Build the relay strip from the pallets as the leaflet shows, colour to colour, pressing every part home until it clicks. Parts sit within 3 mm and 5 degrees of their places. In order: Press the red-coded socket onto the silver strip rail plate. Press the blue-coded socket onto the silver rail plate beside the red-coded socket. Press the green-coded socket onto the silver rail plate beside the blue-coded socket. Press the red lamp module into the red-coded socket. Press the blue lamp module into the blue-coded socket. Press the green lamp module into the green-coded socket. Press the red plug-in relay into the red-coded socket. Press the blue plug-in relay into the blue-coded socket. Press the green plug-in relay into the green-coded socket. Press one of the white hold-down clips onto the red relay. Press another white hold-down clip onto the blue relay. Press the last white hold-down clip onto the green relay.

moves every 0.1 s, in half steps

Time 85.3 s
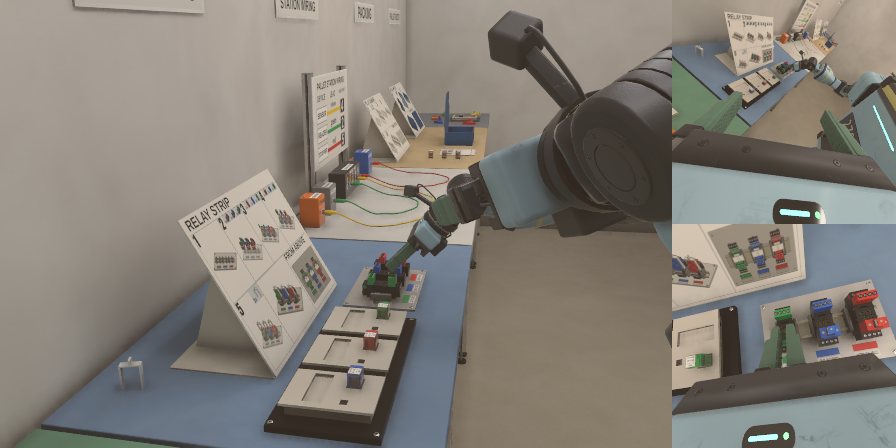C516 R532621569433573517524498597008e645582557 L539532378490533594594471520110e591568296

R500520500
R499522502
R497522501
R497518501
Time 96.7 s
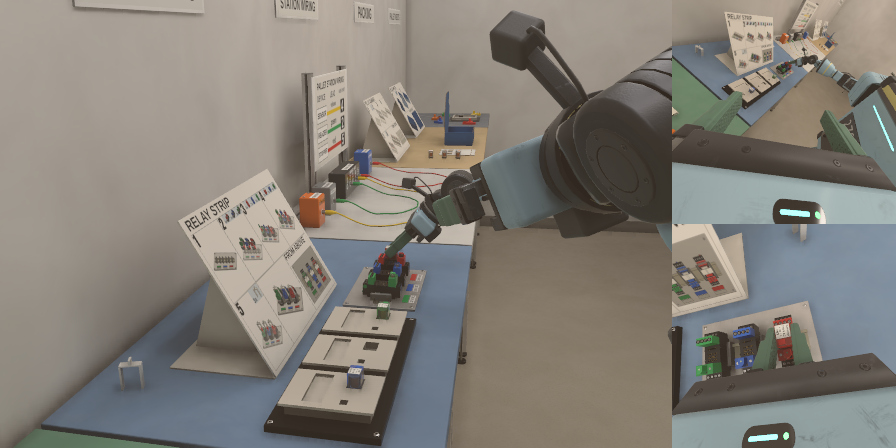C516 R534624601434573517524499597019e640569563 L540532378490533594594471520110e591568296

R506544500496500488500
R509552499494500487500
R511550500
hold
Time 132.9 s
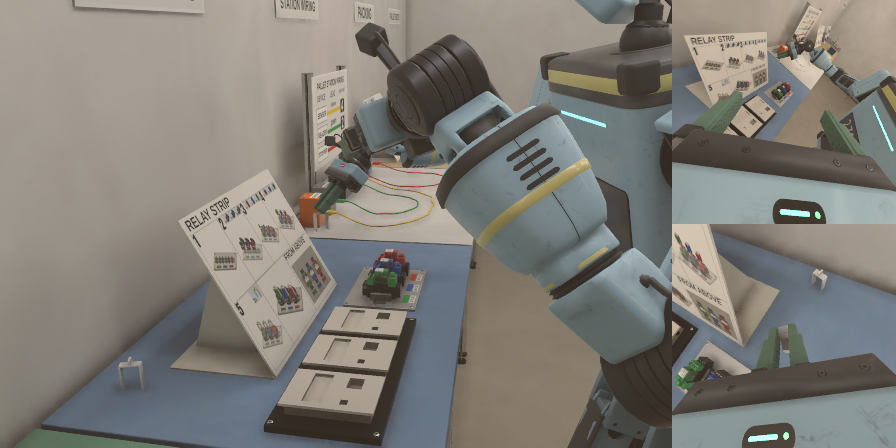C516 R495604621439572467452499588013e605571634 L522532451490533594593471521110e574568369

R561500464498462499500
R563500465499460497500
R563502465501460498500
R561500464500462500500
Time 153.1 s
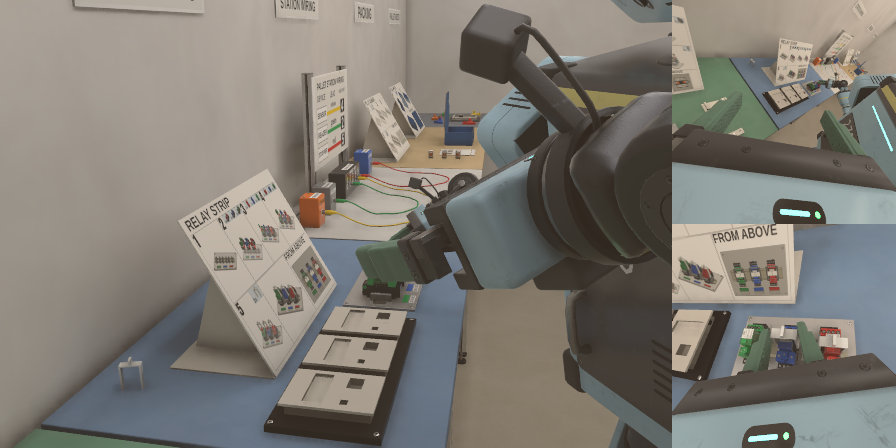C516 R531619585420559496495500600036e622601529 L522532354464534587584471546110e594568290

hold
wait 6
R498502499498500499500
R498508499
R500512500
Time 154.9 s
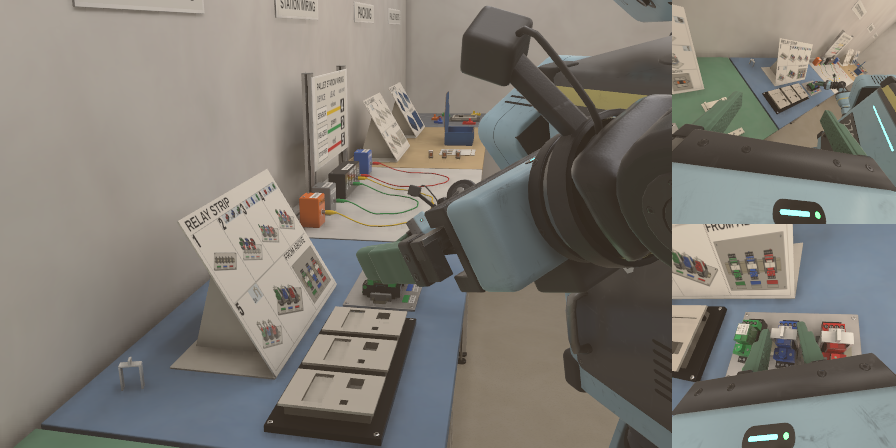C516 R530623585420560496495500600036e621602528 L522532354464533587584471546110e594568290

hold
hold
hold
R500506500498500499514
R500506500498500499512
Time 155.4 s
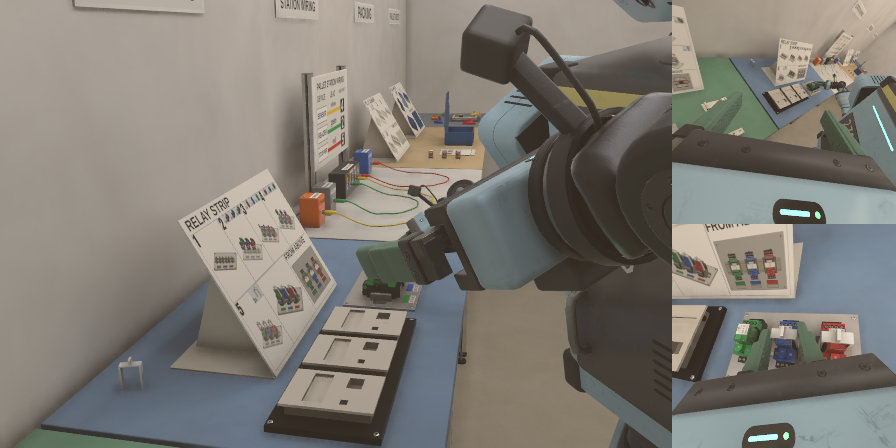C516 R530623585420560496495501600036e621602528 L522532354464533587584471546110e594568290

hold
hold
hold
hold
R500484500
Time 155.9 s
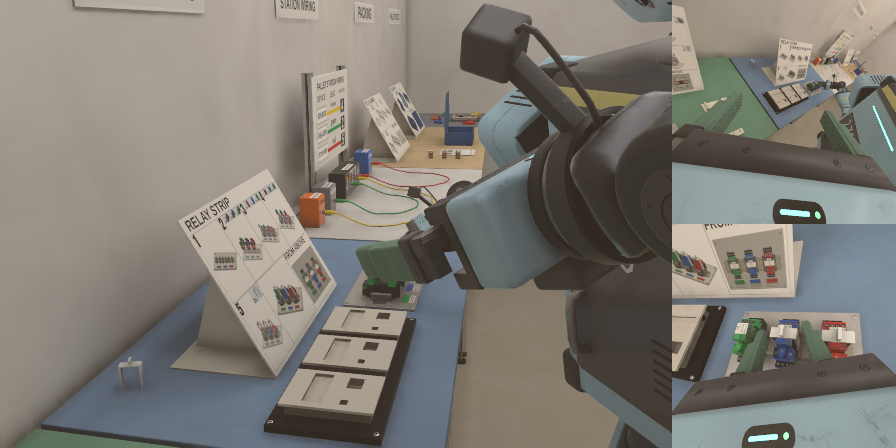C516 R530624585420560495495501600048e621602528 L522532354464533587584471546110e594568290

R498466499
R491452490501502498500
R478448479497506497500
R458462460493508491500
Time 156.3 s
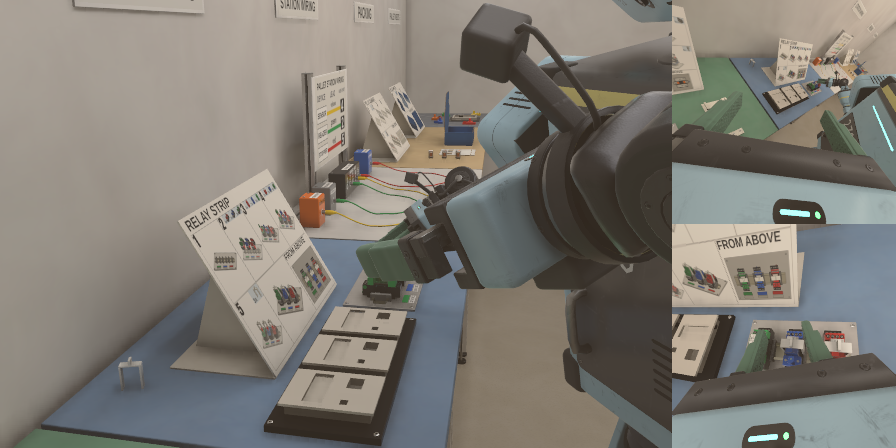C516 R528614583421561497497502600048e622600530 L522532354464534587584471546110e594568290

R441480442490512487508e479500515
R434490429485514483500e467504517
R432490422480514479500e456498530
R438488417477514476500e447492537
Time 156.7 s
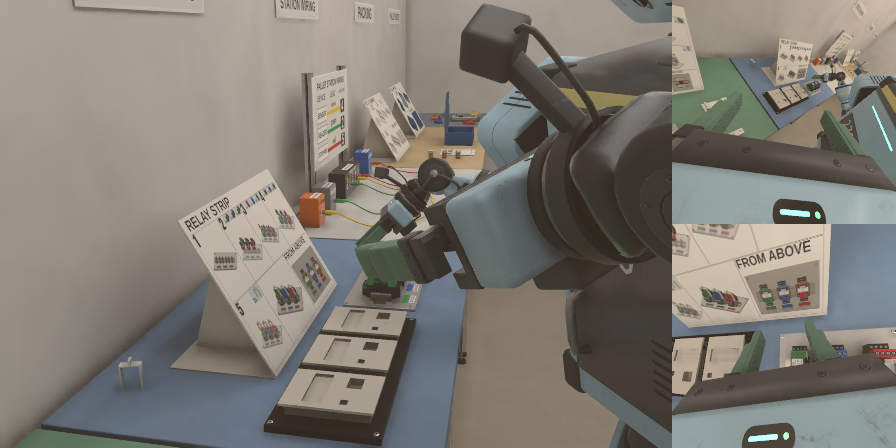C516 R516611570428569497507511599056e616599535 L522532354464534587584471546110e594568289

R446486414475514475500
R452478414475514477500
R458476415475514477500
R465474415475514477500
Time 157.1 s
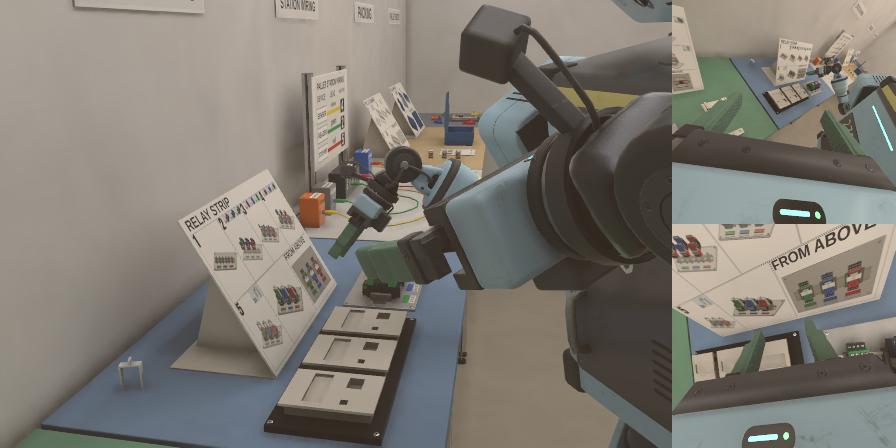C516 R503607549442581490523527593056e602597544 L522532354464534587584471546110e594568290

R471472415473512476500
R474468414473512476500
R475464415473512476500
R476462413472512478500
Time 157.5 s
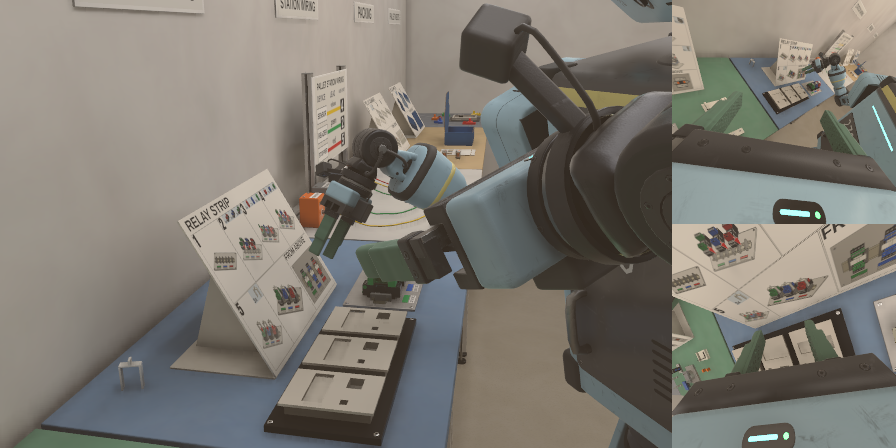C516 R496599530456587479538540584056e585592550 L522532354464534587584471546110e594568290

R478460409470514477500
R477458407472514478500
R475458406474514479500e422468506
R471458405473516481500
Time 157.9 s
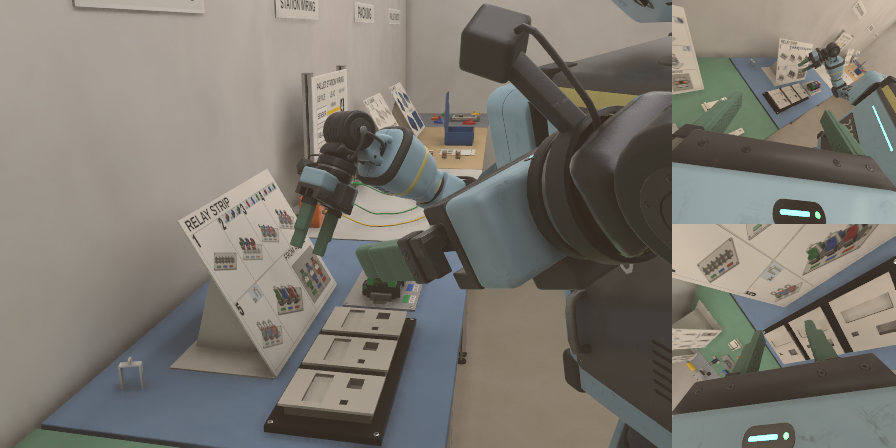C516 R491592512466588467552547571056e568584552 L522532354464534587584471546110e594568290

R465458402474516483500
R463460404480516486500
R462464410484516487500e426452490
R461470420488516491500e428470476
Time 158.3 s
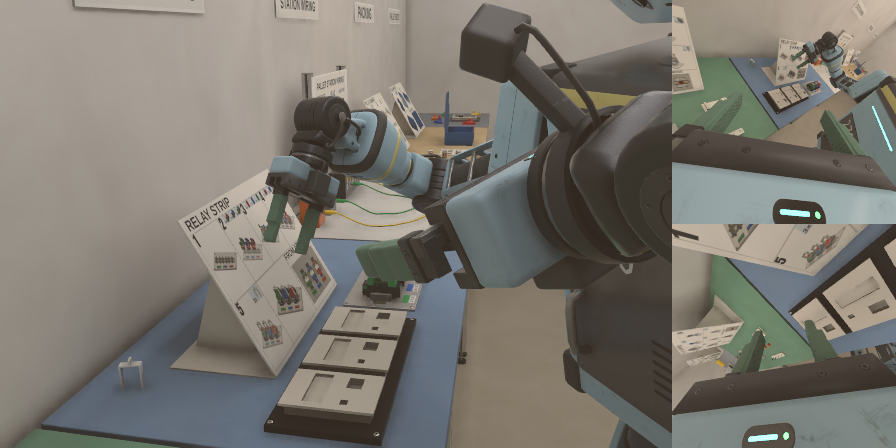C516 R483582489473586457568549555056e552573552 L522532354464534587584471546110e594568290

R455476429493516495500e427492461
R449482428497516497500e421514439
R439488425501518498500e414518419
R426492426508522501500e413508410
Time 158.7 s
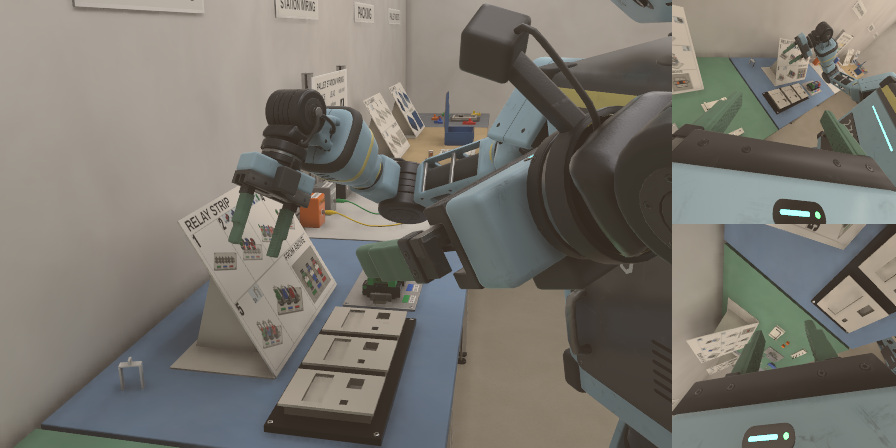C516 R473578475471586458575548546056e534574539 L522532354464534587584471546110e594568290

R419502434518524503500
R416512445524522505500
R416520463527520508500
R421528477531518508500
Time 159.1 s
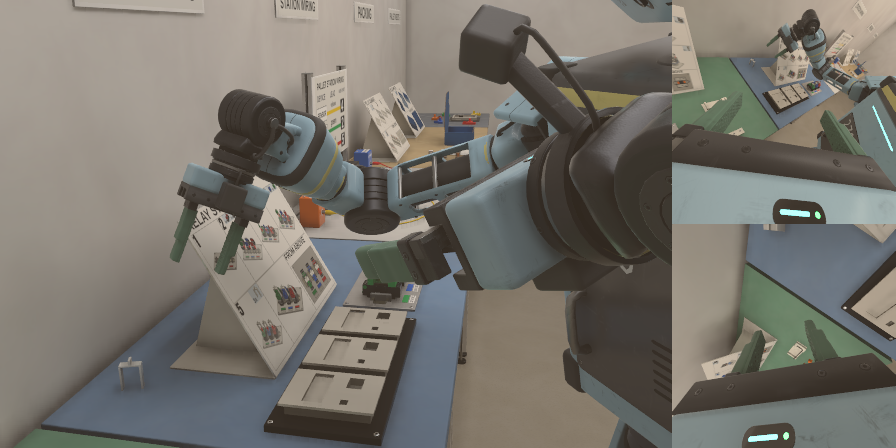C516 R453580461463591480582542539056e518571520 L522532354464534587584471546110e594568290

R425536490533516509500
R429542500536512508500e472480450
R435546511536510506500e476474463
R440550521536508506500e480474469
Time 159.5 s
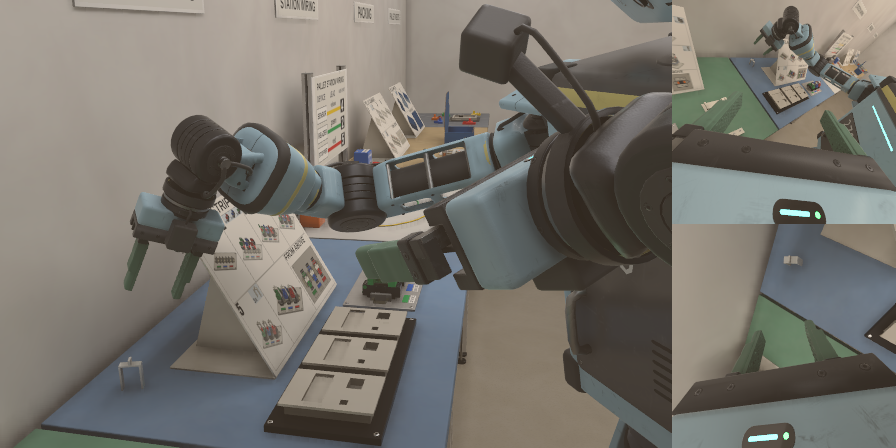C516 R438589460458590509584535541056e511566508 L522532354464534587584471546110e594568290

R443556529537504504500e485482466
R450558540536500501500e489484472
R463560554537496499500e494492487
R474564567536492497500
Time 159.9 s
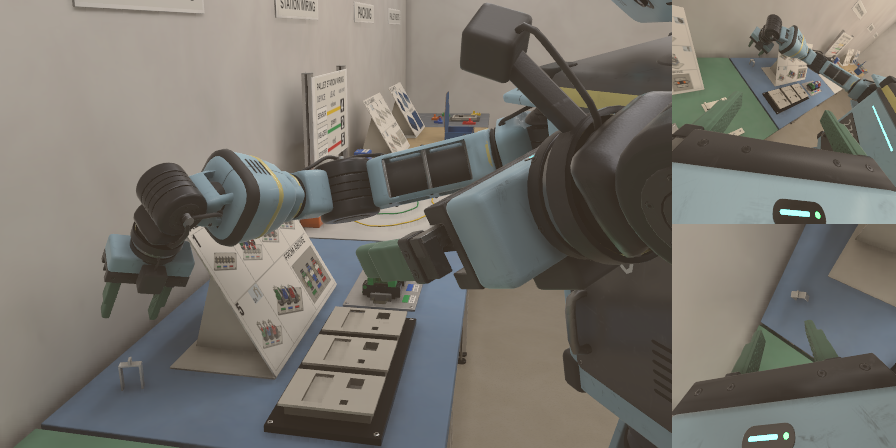C516 R427600469457584534584523549056e508562502 L522532354464534587584471546110e594568290

R481566570535490494500
R480564567535492494500e500502494
R472562554533494494500e493494469
R469552535526498495500e488496448
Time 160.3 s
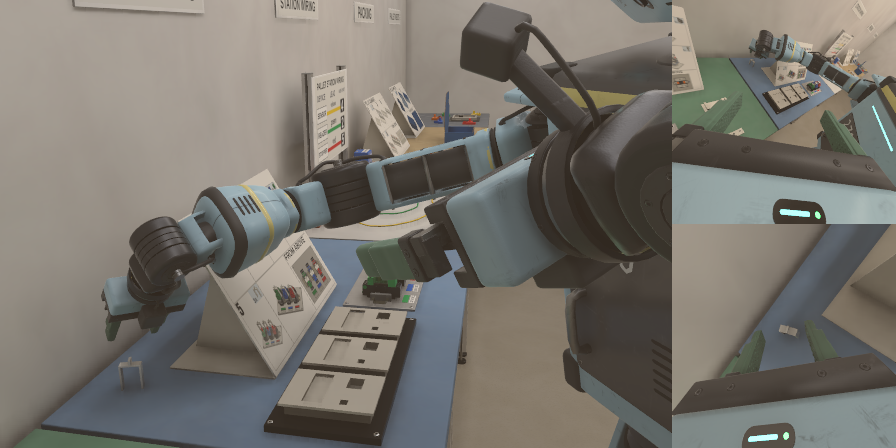C516 R422614484458575552582505557056e508563499 L522532354464534587584471546110e594568290

R474542511514500497500
R484526496505502498500
hold
R499504497
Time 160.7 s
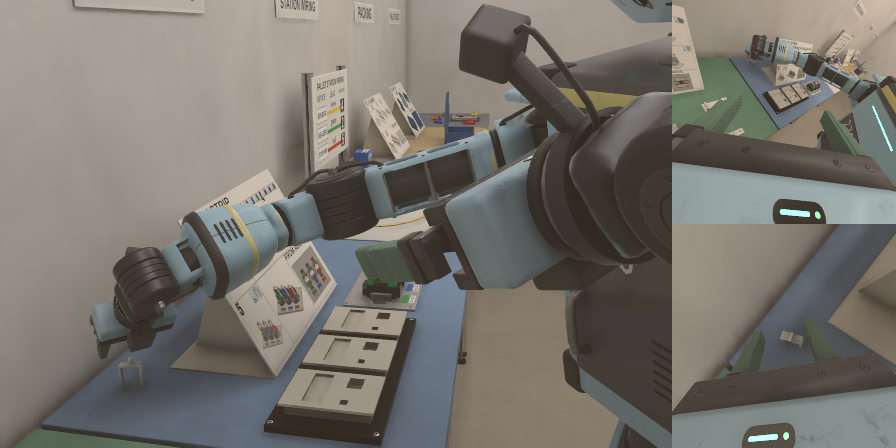C516 R418620485461572558582500557056e506564489 L522532354464534587584471546110e594568290

hold
hold
hold
hold
hold
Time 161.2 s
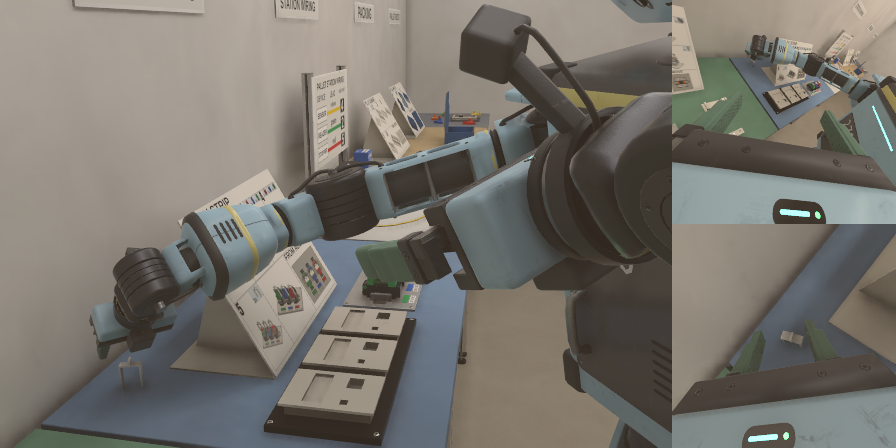C516 R418620485460572557582500557056e506564489 L522532354464534587584471546110e594568290

R504508506498502499500
R508518512
R505528510500502500500e501502503
R500532504e501504487
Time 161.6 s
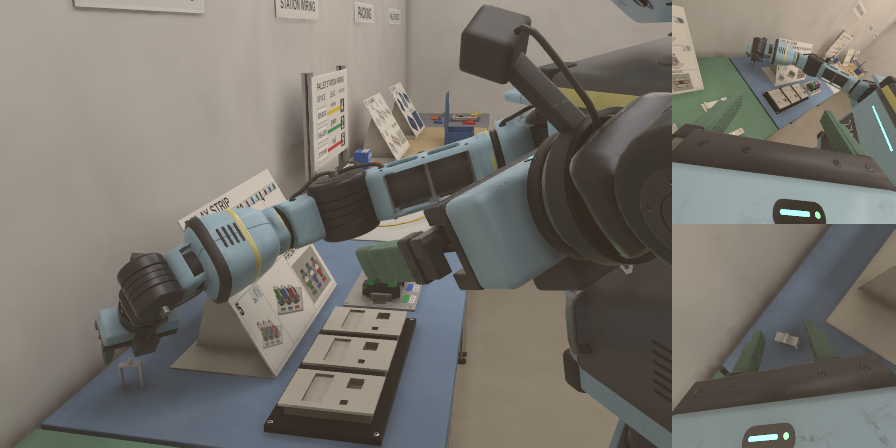C516 R419624487461572557583500556056e507565490 L522532354464534587584471546110e594568290

R499530497e503510482
R501526498e503510486
Re503506493
R500504500
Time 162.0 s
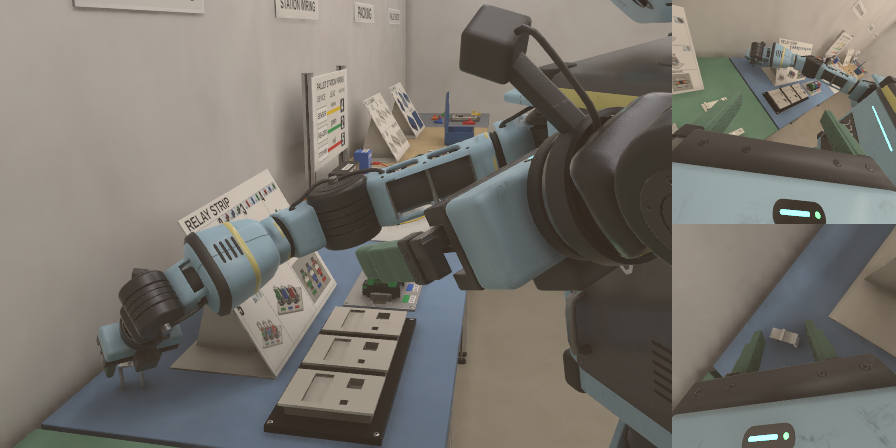C516 R419629486461572558583500556056e507567487 L522532354464534587584471546110e594568290

R500500500
R502502501500500500460
R500500500500500500460
R500500500500500500460
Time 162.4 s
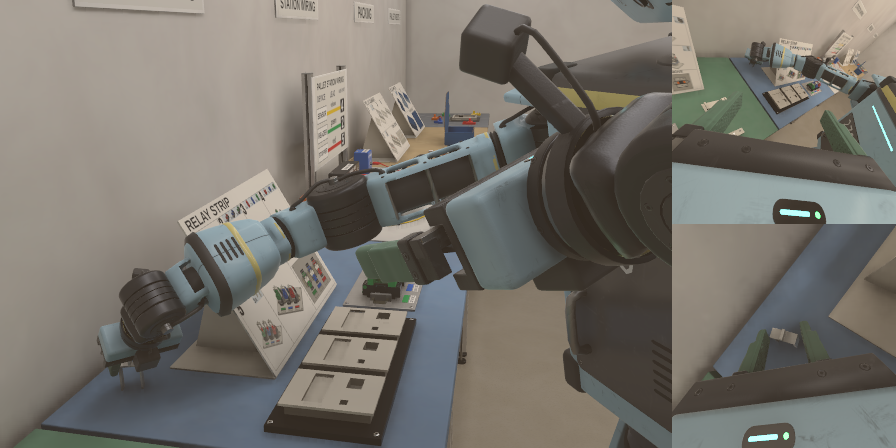C516 R419629486461572558583500556044e507567487 L522532354464534587584471546110e594568290

R500500500500500500463
hold
hold
hold
R500484500
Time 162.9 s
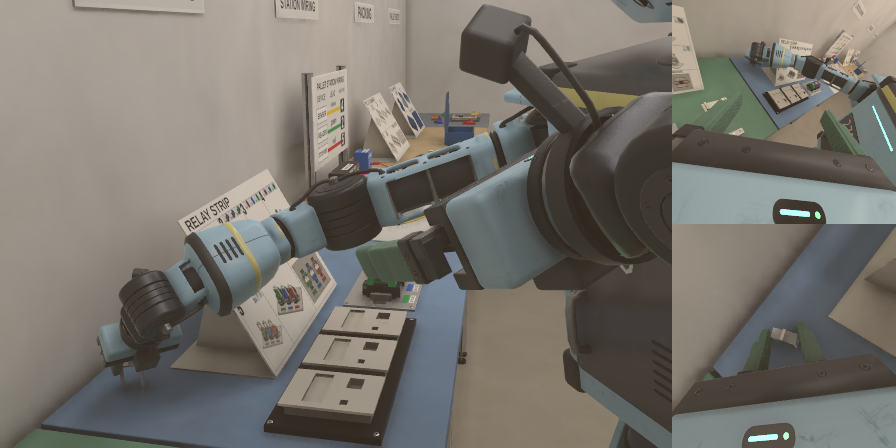C516 R419629486461572558583500556036e507567487 L522532354464534587584471546110e594568290

R503468499
R518460503498496499500
R534460507497490497500
R549452502496488494500
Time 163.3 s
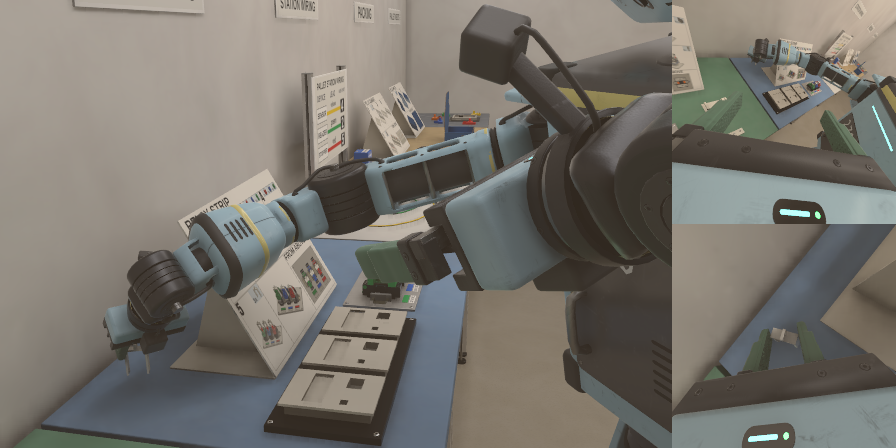C516 R423622487460573555581500559036e508563499 L522532354464533587584471546110e594568290

R560442483494486489500
R568434469493484486500
R568428464491484486500
R571430472489482485500
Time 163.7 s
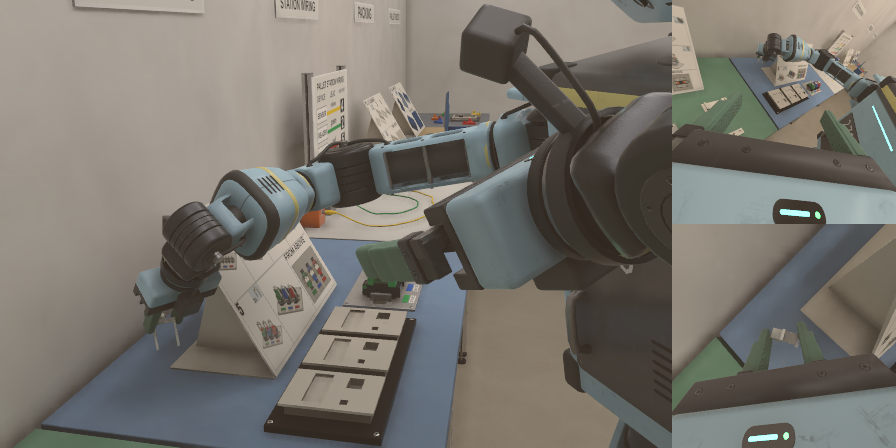C516 R437607481460579546573498568036e510557514 L522532354464533587584471546110e594568290

R580438488485476488500
R584446510484472492500
R584454527483470493500
R581466540481470495500
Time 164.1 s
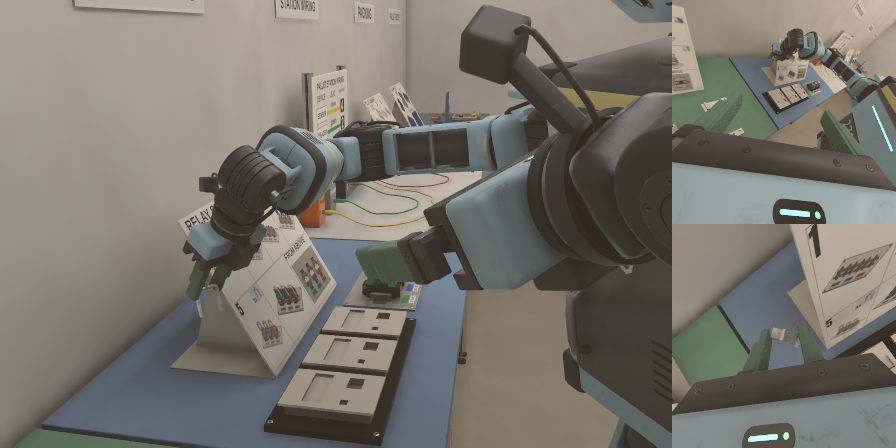C516 R455595482457586528558502582036e520552532 L522532354464533587584471546110e594568290

R576476553479470498500
R568486568482472502500
R559496579485476505500
R550502586490484509500
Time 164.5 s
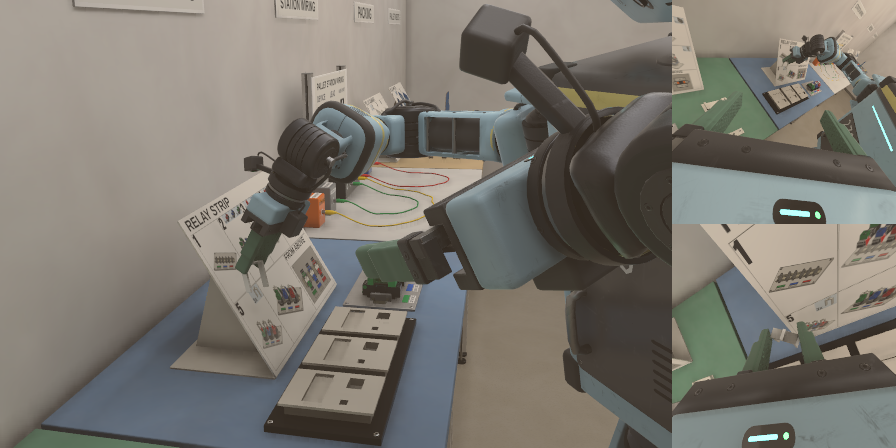C516 R468592494453588509541512590036e543545554 L522532354464533587584471546110e594568290

R543508592496490509500
R539512597505496510500
R538514599511500511500e600466531
R544516597515500510500
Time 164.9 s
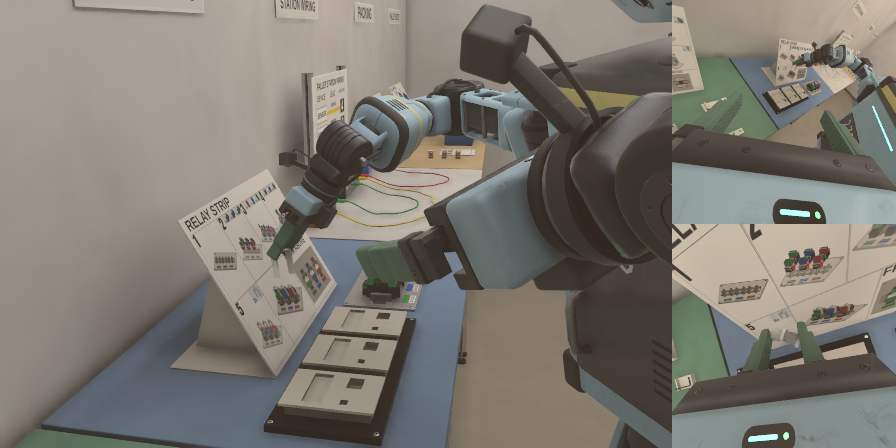C516 R479594518446584507534515593036e567537564 L522532354464533587584471546110e594568290

R551518593518498509500
R558518587518494509500
R563516581514486508500
R569518577510480506500
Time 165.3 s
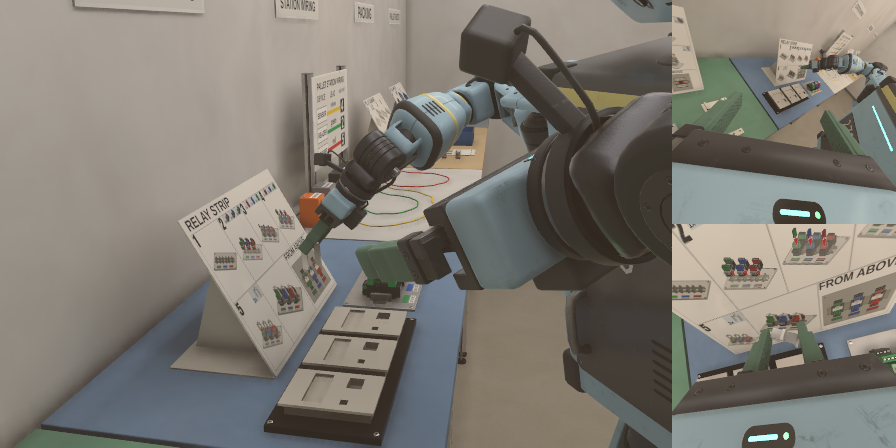C516 R492598537439578514528505596036e588528566 L522532354464533587584471546110e594568290

R570518573509474506500
R570520568506470507500
R571524567503468508500
R569526564502468507500
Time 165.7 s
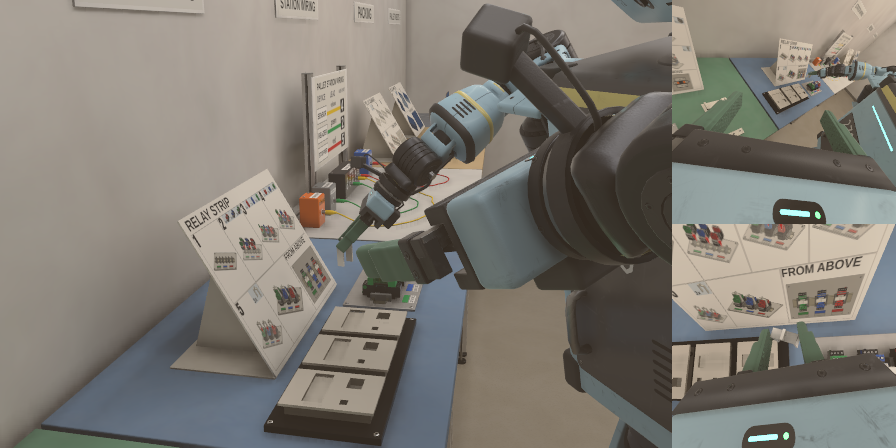C516 R506602551434575505509501600036e607516560 L522532354464533587584471546110e594568290

R566524561502468507500
R563524557500468504500
R559526551499472504500
R547534538499478502500
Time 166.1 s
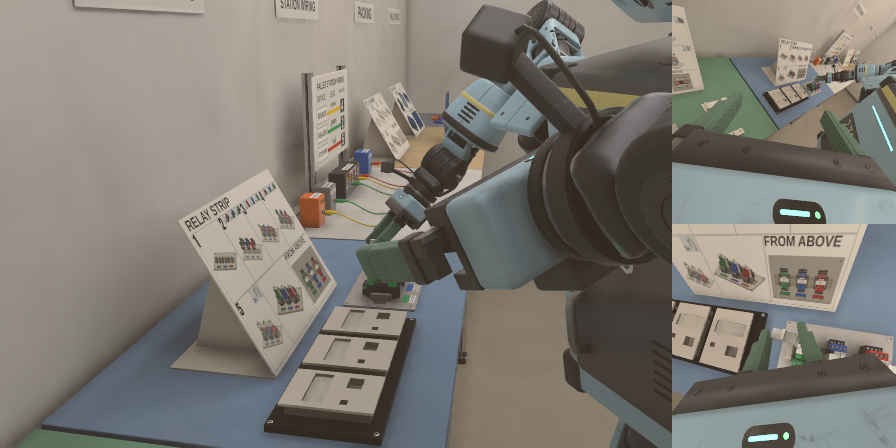C516 R523608566432572488482500598036e602505557 L522532354464534587584471546110e594568290

R526544521499488502500e496534516
R512548509500496500500
R504542501
R500528500
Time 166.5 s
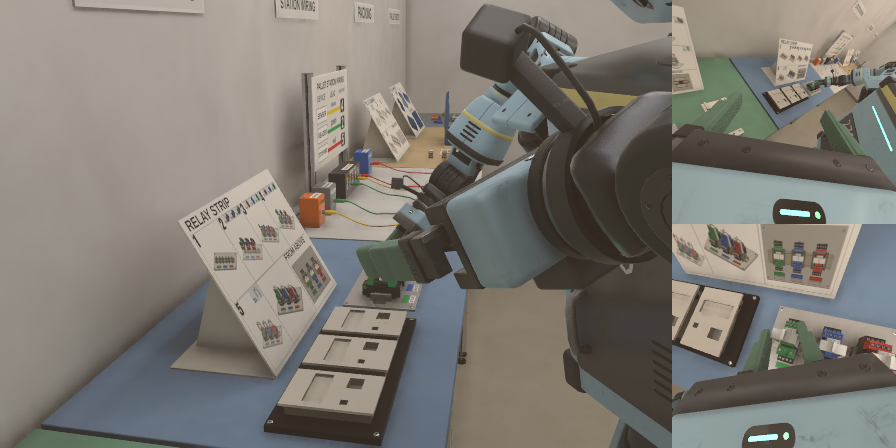C516 R527618569433572484477500597036e601513560 L522532354464534587584471546110e594568290

R498512499500500500500
hold
hold
hold
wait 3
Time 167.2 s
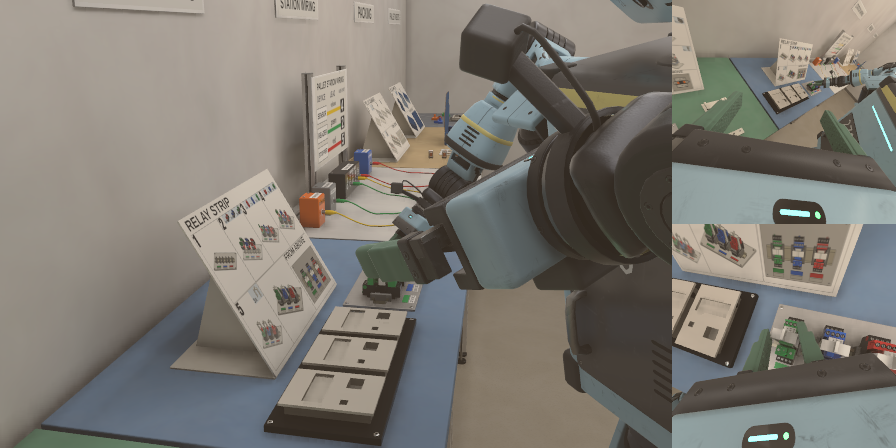C516 R526619569433572484477500597036e601514561 L522532354464534587584471546110e594568290

R497502503501498498500
R492502503
R493502502501498498500
hold
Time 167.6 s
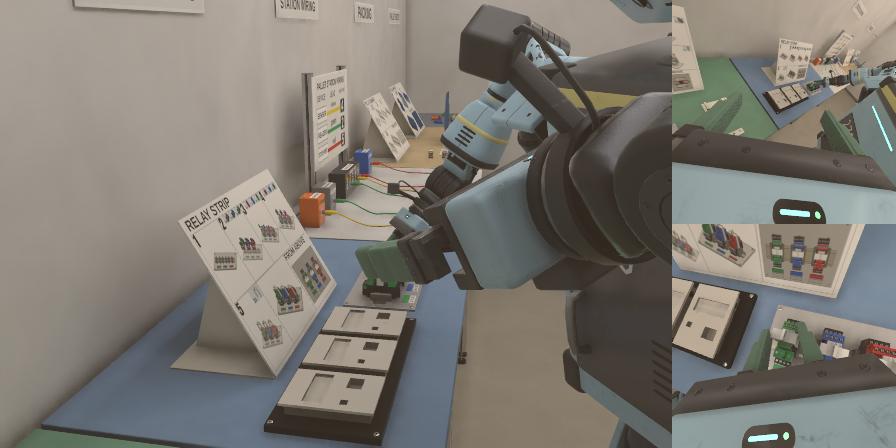C516 R525620569434573483475500597036e598514561 L522532354464534587584471546110e594568290

R500504500
R502510501
R500514500
R500516500
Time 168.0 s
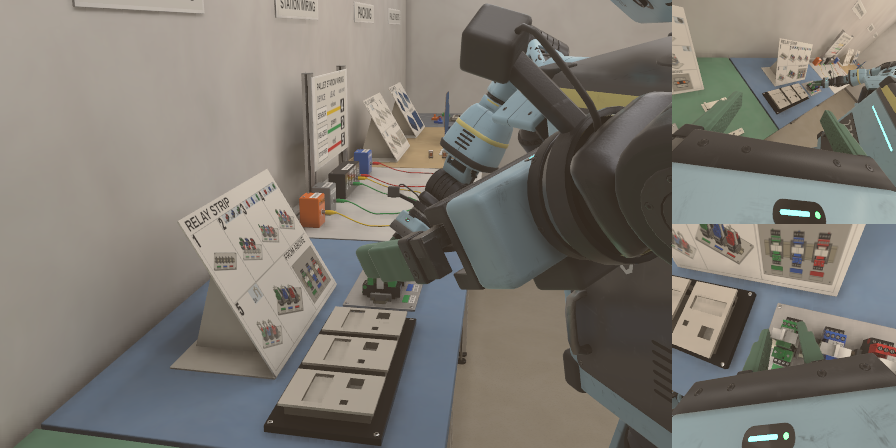C516 R525622569434573483475500597036e598515562 L522532354464534587584471546110e594568290

R500518500501500498500
R501518498501500496500
R501518498
hold
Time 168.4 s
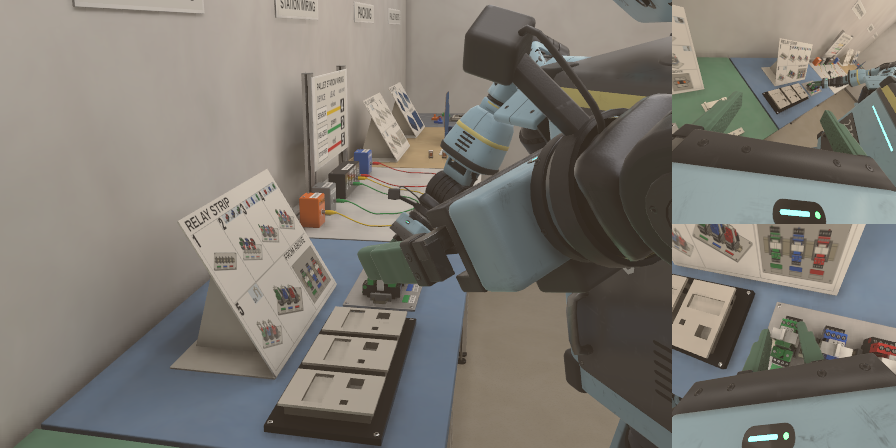C516 R525623569434573484475499597036e598516562 L522532353464533587584471546110e594568290

R501514498
R500508500499500497500
hold
hold
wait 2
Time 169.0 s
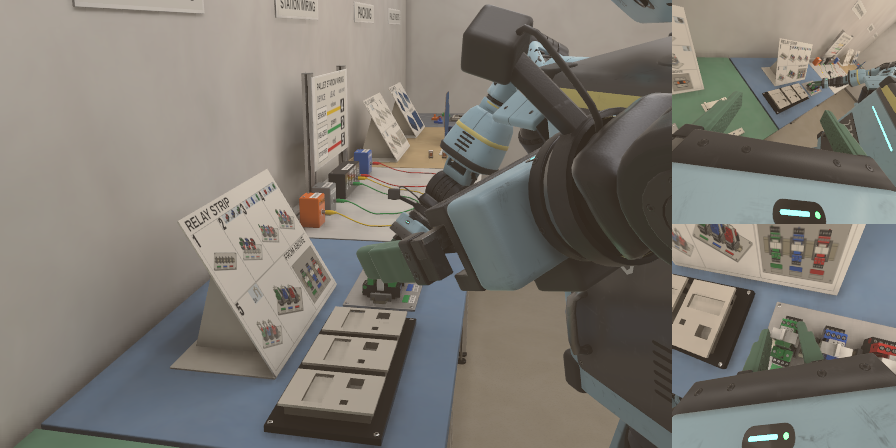C516 R525623569434573483475499597036e598516562 L522532354464533587584471546110e594568290

R500506500499500497514
R500506500499500497512
R498504499
hold
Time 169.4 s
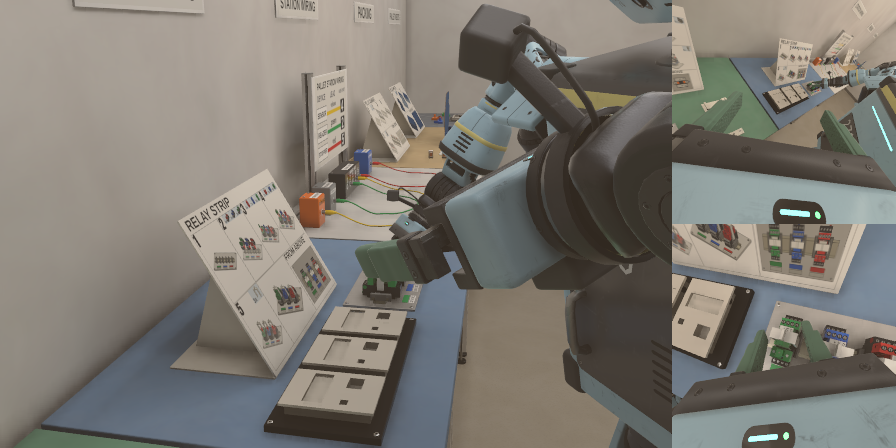C516 R525624569434574483475500597048e597516562 L522532354464534587584471546110e594568290

hold
hold
hold
R500486500
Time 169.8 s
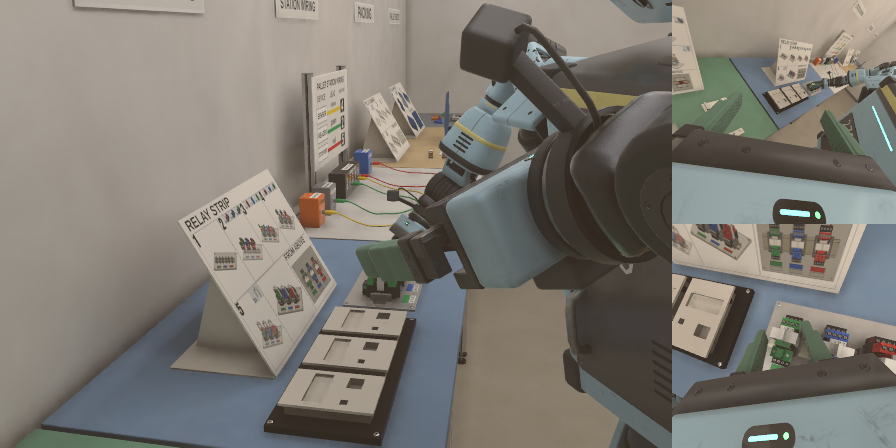C516 R525623569435574483475500597048e597516562 L522532354464534587584471546110e594568290

R500470500
R502456501e508464486
R501444498
R500432500e493436474
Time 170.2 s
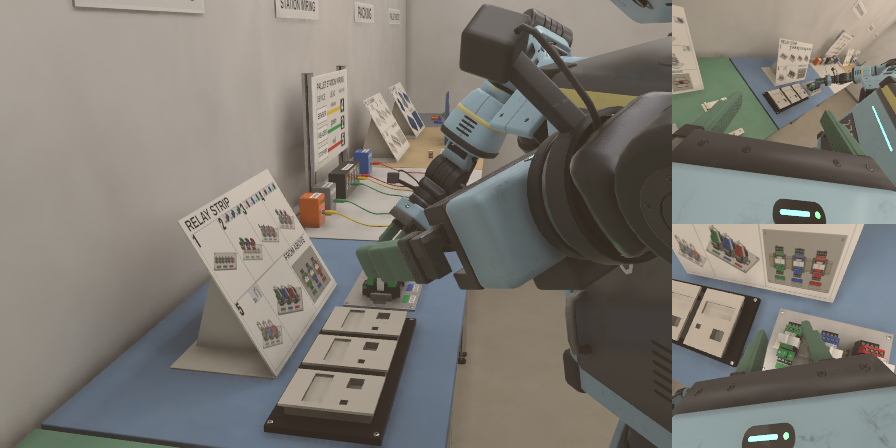C516 R525614569434574483475500597048e598508559 L522532354464534587584471546110e594568290

R500424500500500500532e485428466
R500422500
R499424497
R501442498
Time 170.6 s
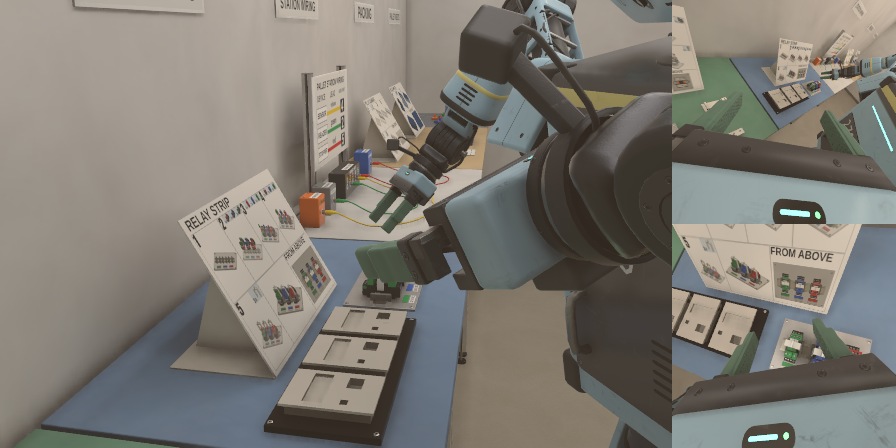C516 R525596569435574484475500597080e596493551 L522532354464534587584471546110e594568290

R500464500
R499484502
R499496502
hold
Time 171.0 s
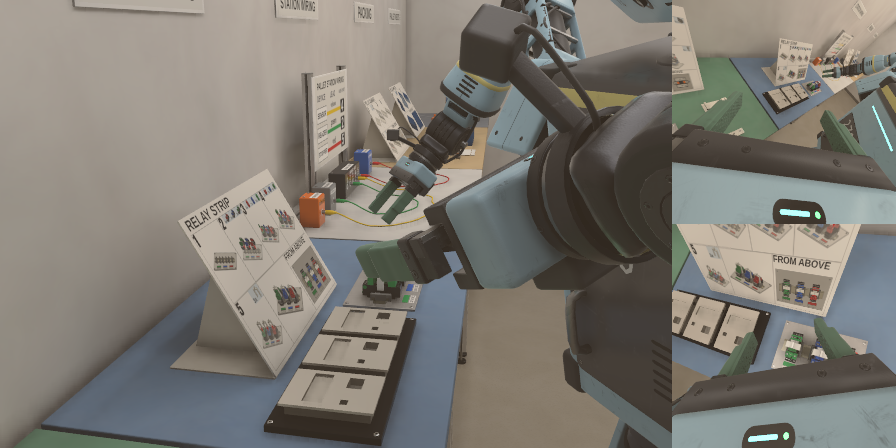C516 R525592569435574483475500597080e595489548 L522532354464534587584471546110e594568290

hold
hold
hold
R500500500
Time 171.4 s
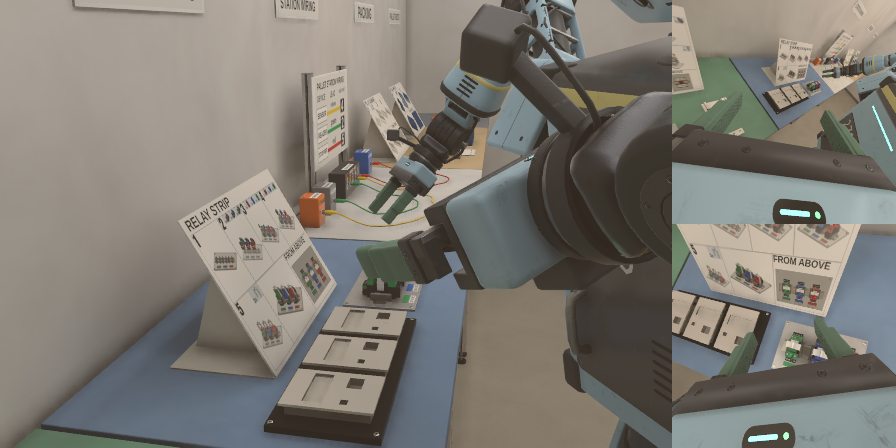C516 R525592569434574483475500597080e595489548 L522532354464534587584471546110e594568290

hold
hold
hold
hold
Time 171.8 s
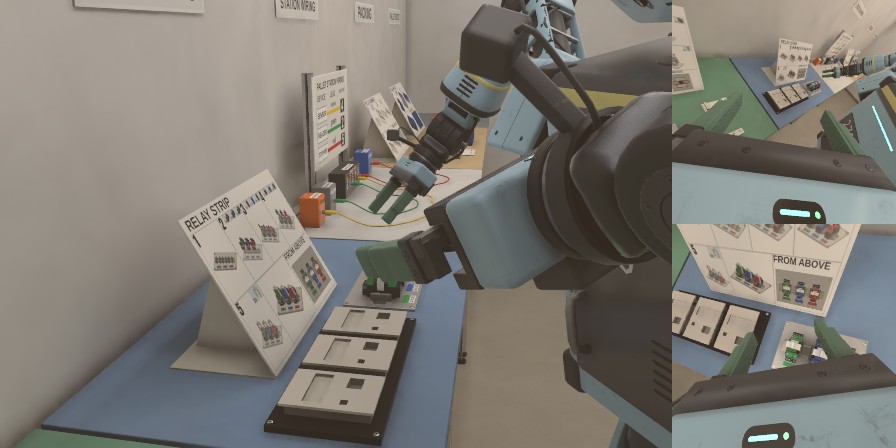C516 R525592569434574483475500597080e595489548 L522532354464534587584471546110e594568290

done
